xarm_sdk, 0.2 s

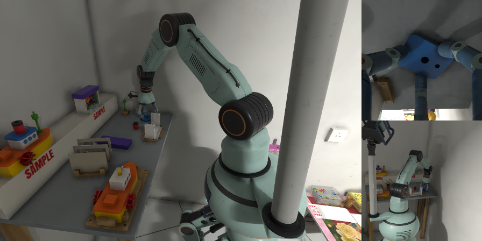R 389 -406 21, 1 0 -100, -51 -86 -1, 46, tips 0 -28 146, 29 15 147, -29 15 147. Base. Camera 111 515 495, 8 -88 -46, -99 -11 5
arm.set_servo_cartesian([389.2, -406.0, 21.0, -179.5, -0.5, -31.0])
arm.set_gripper_position(277)
arm.move_thumb(0.0, -28.2, 146.4)
arm.move_index(29.2, 15.4, 147.2)
arm.move_middle(-28.6, 15.2, 146.9)
base.move(0.0, 0.0, 0.0)

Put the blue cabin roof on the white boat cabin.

arm.set_servo_cartesian([389.3, -406.0, 19.7, -179.5, -0.5, -31.0])
arm.set_gripper_position(188)
arm.move_thumb(0.0, -25.6, 144.5)
arm.move_index(20.2, 11.6, 144.1)
arm.move_middle(-19.6, 11.5, 143.8)
